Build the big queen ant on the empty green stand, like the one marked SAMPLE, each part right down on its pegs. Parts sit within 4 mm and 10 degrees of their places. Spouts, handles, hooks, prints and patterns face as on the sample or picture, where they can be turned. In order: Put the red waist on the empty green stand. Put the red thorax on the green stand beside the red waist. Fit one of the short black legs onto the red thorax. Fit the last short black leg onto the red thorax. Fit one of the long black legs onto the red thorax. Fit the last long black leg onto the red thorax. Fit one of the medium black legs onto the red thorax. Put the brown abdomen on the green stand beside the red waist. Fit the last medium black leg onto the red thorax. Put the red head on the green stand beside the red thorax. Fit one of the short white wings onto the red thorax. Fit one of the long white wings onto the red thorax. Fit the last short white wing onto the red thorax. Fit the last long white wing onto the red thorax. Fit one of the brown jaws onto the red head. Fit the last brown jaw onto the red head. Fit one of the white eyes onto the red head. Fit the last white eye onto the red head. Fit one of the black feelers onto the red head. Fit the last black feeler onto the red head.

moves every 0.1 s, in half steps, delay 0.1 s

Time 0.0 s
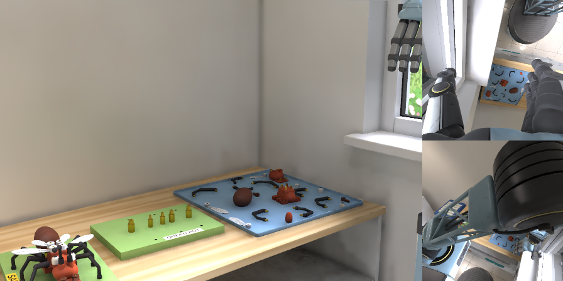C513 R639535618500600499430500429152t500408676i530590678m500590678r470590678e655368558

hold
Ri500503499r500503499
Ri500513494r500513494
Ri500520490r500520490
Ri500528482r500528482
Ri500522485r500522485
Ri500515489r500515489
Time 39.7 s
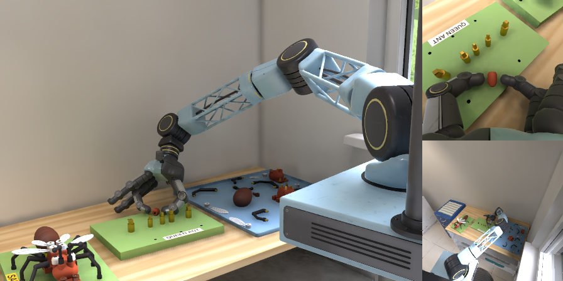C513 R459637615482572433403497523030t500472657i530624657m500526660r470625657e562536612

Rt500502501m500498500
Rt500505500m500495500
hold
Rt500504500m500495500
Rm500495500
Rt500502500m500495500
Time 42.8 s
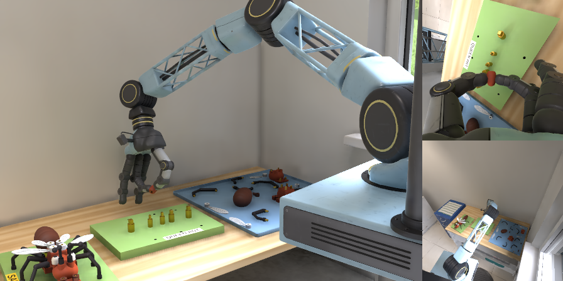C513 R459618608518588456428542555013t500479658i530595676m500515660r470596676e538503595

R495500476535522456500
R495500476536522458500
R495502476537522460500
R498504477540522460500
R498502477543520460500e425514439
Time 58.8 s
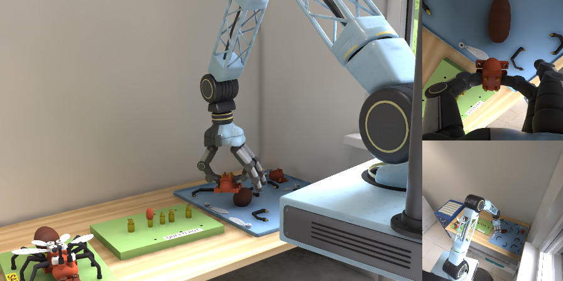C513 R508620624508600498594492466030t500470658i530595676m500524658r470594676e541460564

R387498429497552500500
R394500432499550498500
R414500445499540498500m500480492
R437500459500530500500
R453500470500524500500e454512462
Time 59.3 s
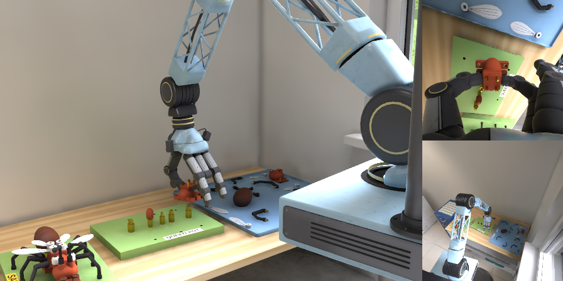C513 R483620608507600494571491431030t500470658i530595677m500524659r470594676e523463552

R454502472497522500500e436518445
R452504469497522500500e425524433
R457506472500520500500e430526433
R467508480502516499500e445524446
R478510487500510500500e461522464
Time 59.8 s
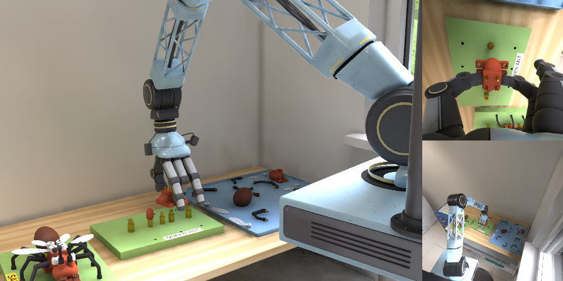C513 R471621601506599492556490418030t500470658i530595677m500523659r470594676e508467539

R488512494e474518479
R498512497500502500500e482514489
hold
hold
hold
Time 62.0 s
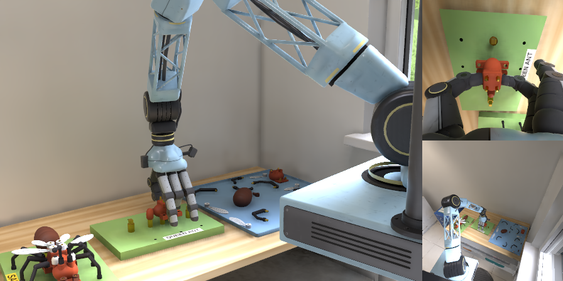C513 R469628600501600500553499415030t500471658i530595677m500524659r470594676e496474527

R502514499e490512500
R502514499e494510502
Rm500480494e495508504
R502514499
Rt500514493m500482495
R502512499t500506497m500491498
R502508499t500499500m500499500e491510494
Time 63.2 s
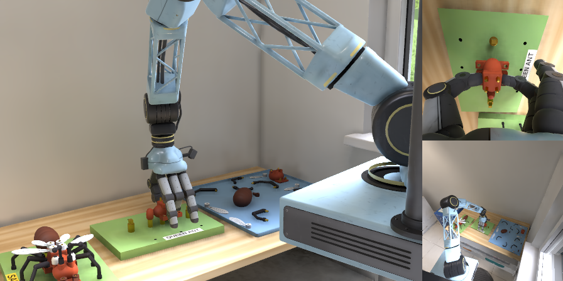C513 R468629600502600500553499415034t500469657i530595677m500526659r470594676e493477524

R502466499t500494501i500517491m500507500r500518491e510482487
R500454500t500497501i500523486m500506501r500520489e514474485
R500454500i500521486m500503501r500518488e514476485
R500468500t500501500i500513490r500512491e509484488
Ri500508493r500510492e505494494
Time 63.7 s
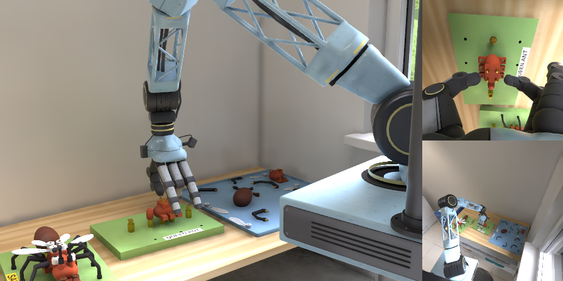C513 R468620600501600500553499415046t500464658i530618663m500533660r470615665e495472521

Ri500505496r500507494
hold
hold
R512486503t500503500m500499500r500502499
R529474508499498498500t500506500m500496500
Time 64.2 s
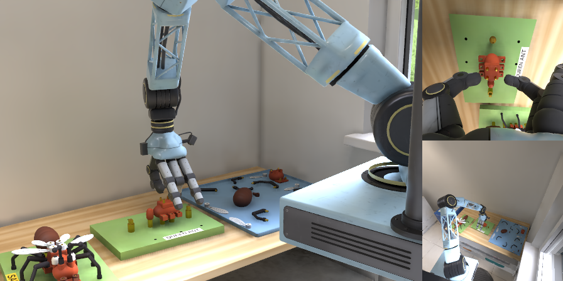C513 R469619600502600500553499415045t500465658i530625657m500533660r470624657e496472520

R565480517498494497500t500509500m500493500
R597498523495492496500t500511500m500490500
R620516527494492495500t500509500m500489500
R628520531494490495500t500501499i500499501m500495498r500498502
R630524530495490494500t500496500i500500499m500499500r500499500
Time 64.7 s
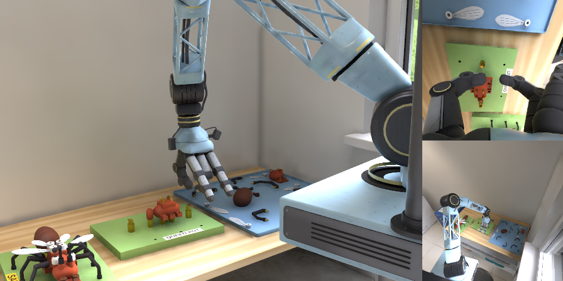C513 R490618605504600496558494419023t500476658i530624657m500522660r470625657e502467526

R629524529495490494500t500499500m500499500
R630524527494490495500t500502500i500501499m500498501r500501499
R630522530492490493500t500505500
R631524532492490493500t500506498i500502498m500492497r500498502
R629524529495490494500t500501500i500503497m500499500r500500501
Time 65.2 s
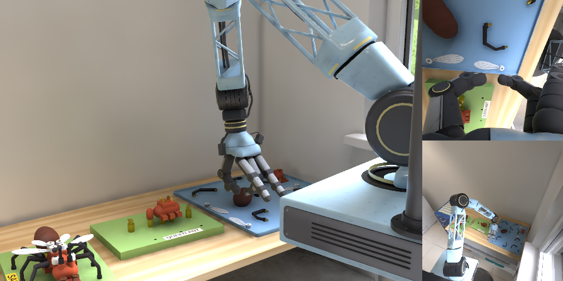C513 R524624612510599491565487425020t500477658i530622660m500520660r470625656e511466542

R629524529495490494500t500501499m500498499
R627522530494492495500t500500501i500505496m500503502
R622524529494492495500
R614522525494492495500
R589520519496492495500
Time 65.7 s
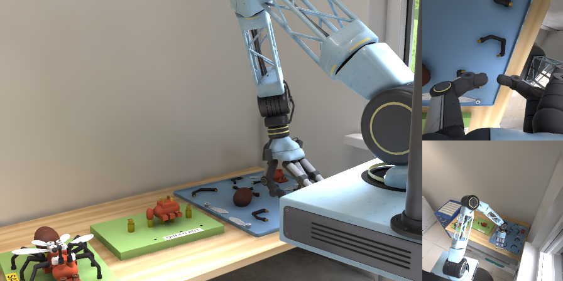C513 R556630619514598487570481432017t500478658i530624658m500519660r470624657e522470560

R564518515498494497500
R542518509
R528516507
R512516503
R504514502
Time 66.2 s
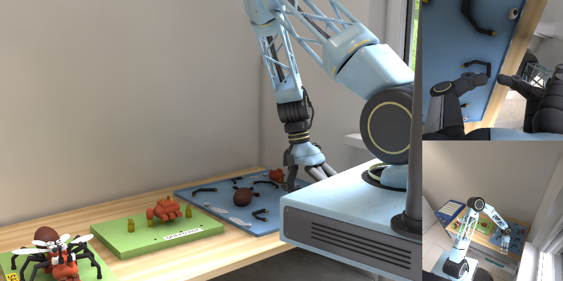C513 R570635622516598486572478434018t500478658i530625657m500519660r470624657e528474569

hold
hold
hold
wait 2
R502516499499498498500
R500530497
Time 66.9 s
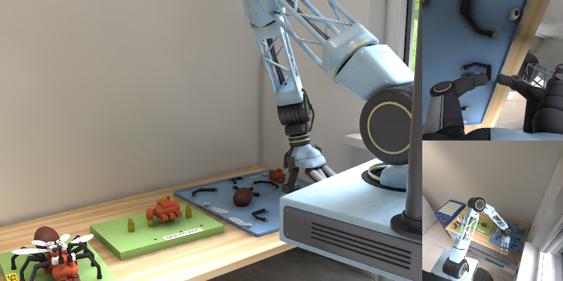C513 R570636622516598486572478434018t500478658i530625657m500519660r470624657e528475571

R499538498
R500530500
R502520499
hold
Rt500503501m500496500
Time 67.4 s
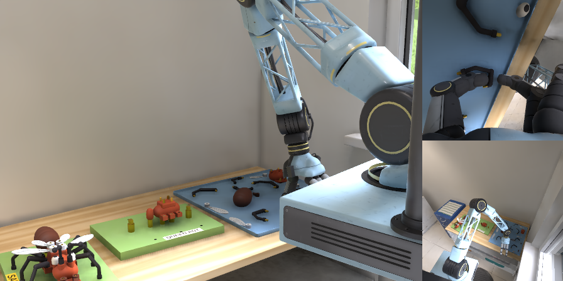C513 R570643622517598486573478435017t500479657i530625657m500519660r470624657e527480574

Rt500505501m500495500
Rm500495500
Rt500504501m500495500
Rt500504500m500495500
Rt500504500m500495500
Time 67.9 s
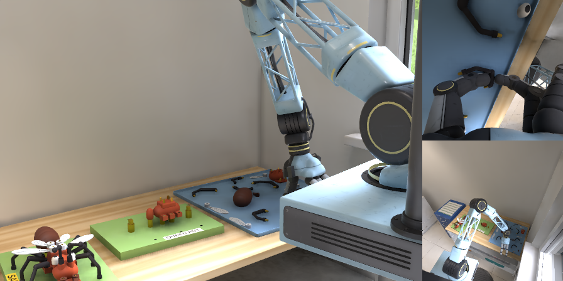C513 R570643622516598486573479435007t500483658i530625657m500514660r470624657e528479574

Rt500504500m500495500
Rt500500499i500499501m500498498
Rt500502498i500496503m500495496r500495504
Ri500494506r500493506
Ri500493506r500492506
Ri500492506m500494497r500492506
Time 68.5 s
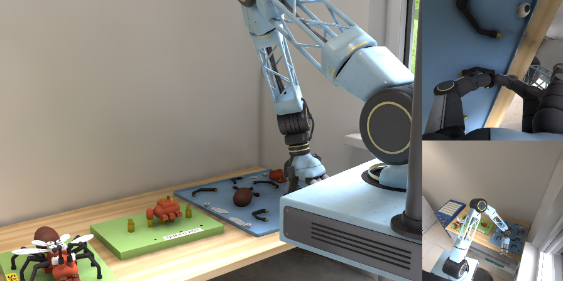C513 R570643622517598486573478435004t500485657i530621660m500511660r470621660e528480574

Rt500503499i500492506m500493497r500492506
Ri500492506r500492505
Ri500492505r500492505
R499490498t500504498i500492505r500492505
R500462500i500492505m500493496r500492505
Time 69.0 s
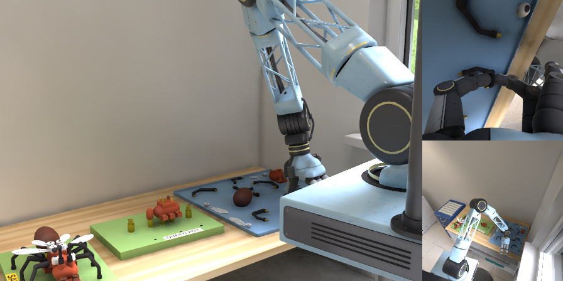C513 R570643622517598486573478435003t500485657i530610668m500511660r470609669e528480574

R493446500502494499500i500492505r500492505
R480448497503486498500r500491504
R459464496505470494500
R436478495508456487500
R421488491508446481500e429494425
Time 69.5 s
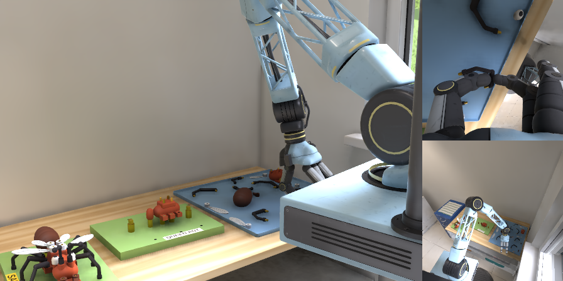C513 R566633622520598490579478442003t500484658i530600675m500511660r470596675e525473565

R417492489507442480500
R418494491503442478500e424512422
R418494491502442476500e423522420
R417494492502444473500e421530414
R418494491501446472500
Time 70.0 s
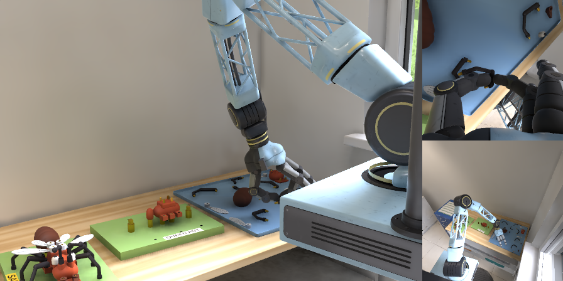C513 R546630620537592508592464485003t500484658i530599675m500511660r470595675e506474546

R420496490499448468500
R417496489496448465500
R418496491492448463500
R421496491492452463500
R430500493492458466500
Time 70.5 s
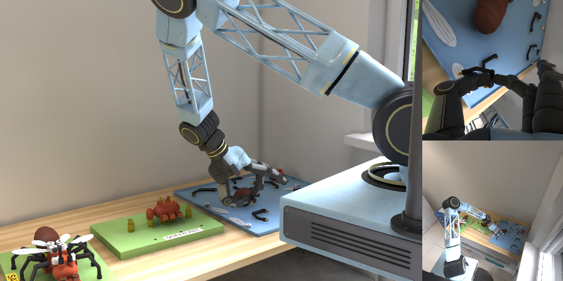C513 R525628618553580527575441528003t500484658i530599675m500511660r470595675e486486524

R444502495494468472500
R458506497496478478500
R473510498496484485500
R483514498497490490500
R492514499498494494500
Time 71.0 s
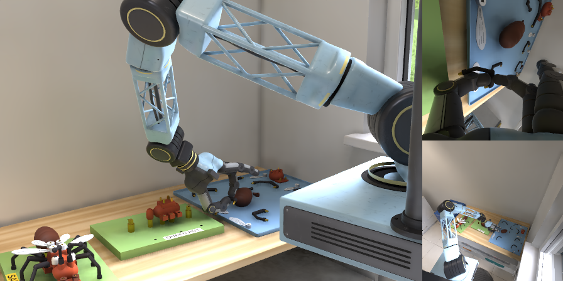C513 R512629617561569538550428549003t500484658i530599675m500511660r470595675e477498512

R496512501
R500506500
hold
hold
hold
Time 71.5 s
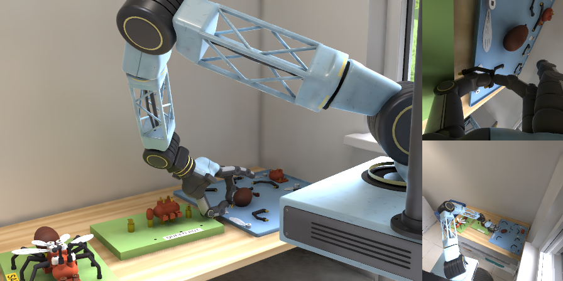C513 R511631617562568539546428551003t500484658i530599675m500511660r470595675e476501511

hold
R494500492494502512500
R488496484488502524500
R488488484484506535500e559406548
R492486486480508543500e570402557
R492486486478510547500e582402566
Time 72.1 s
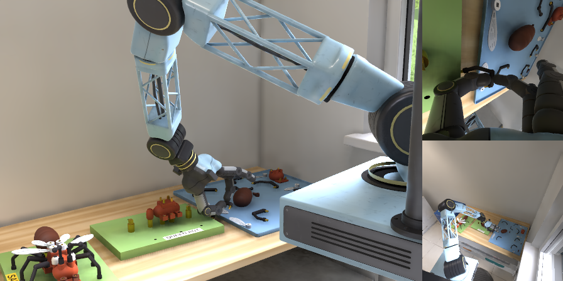C513 R509631615553578534557438554004t500484658i530599675m500511660r470595675e482490516

R493486488475510546500e593406578
R490486487474508545500e598416581
R490490487475508544500e599430583
R490492487476506541500e593444578
R490494490478506537500e581460572
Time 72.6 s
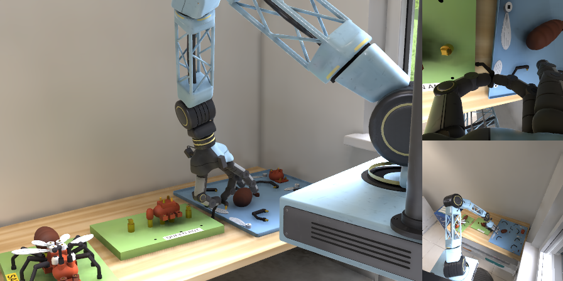C513 R506628611520597514578476558004t500484658i530599675m500511660r470595675e504469533

R492496496485504526500e554476549
Re528490524
hold
Rm500494497r500499501
R502498499
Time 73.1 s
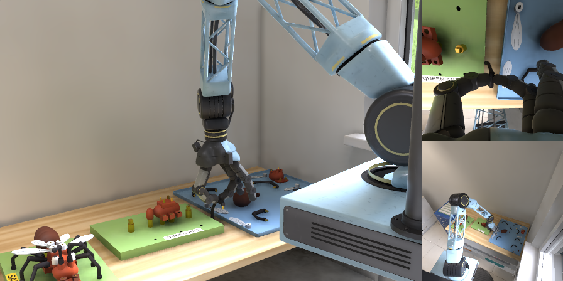C513 R504627609503600503582496557004t500484658i530599675m500511660r470595675e515463543

R507484502
R513466510
R506442511503500500500
R486424505506502498500
R448430497515504494500e492470429
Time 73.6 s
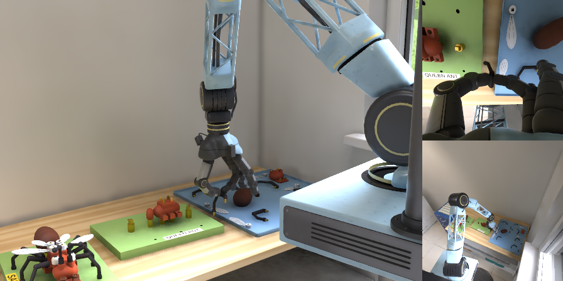C513 R506621611502600504582496557004t500484658i530599675m500511660r470594676e518459540

R412450496526506491500e472488426
R386474495533506490500e451510424
R376488495536506491500e431530421
R376502495537508490500e417548422
R379518495536508491500e409566425
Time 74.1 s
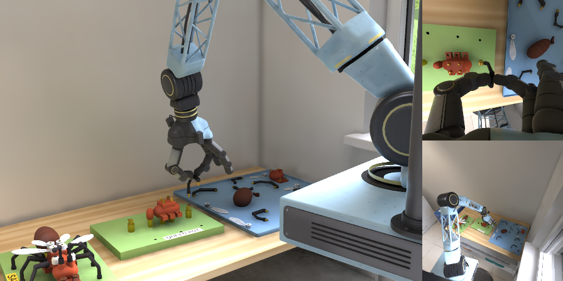C513 R484609611509597524584479550004t500484658i530599675m500511660r470594676e510458522

R398536497531506494500e415574436
R430546497522502496500e428570454
R464548499513500498500
R488540501
R498532501
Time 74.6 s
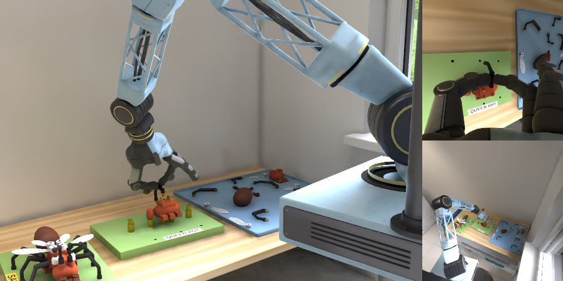C513 R463617611516588544584464540004t500484658i530599675m500511660r470594676e491474510

R500522500501500502500
R500514500
hold
hold
hold
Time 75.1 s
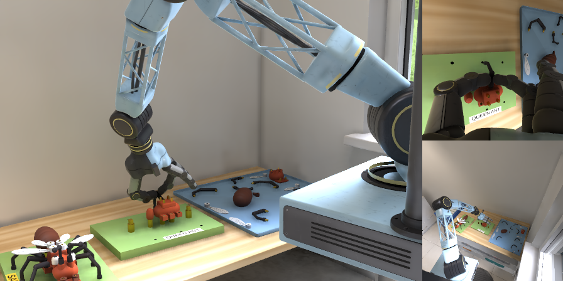C513 R462623611516588545585464540004t500484658i530599675m500511660r470594676e488478509

hold
Rt500505497m500495498
hold
hold
R500502500497498502500
R498504501495496506500
